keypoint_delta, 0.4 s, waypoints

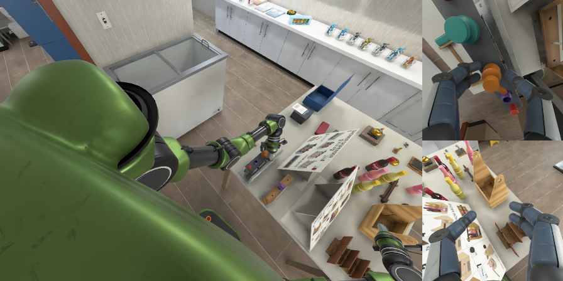R 686 701 -25, 75 65 13, 16 0 -99, 57, tips 0 -38 146, 12 37 146, -12 36 146. L 321 834 405, -1 100 1, 12 1 -99, 42, tips 0 30 145, 12 -28 147, -12 -29 147. Base. Camera 1008, 0 86 51, 100 0 0

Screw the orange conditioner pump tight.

R500500500500500505501500496t500500500i500499500m500500500 L498500500531500542472501455t500492498i500507499m500508498 B500500501
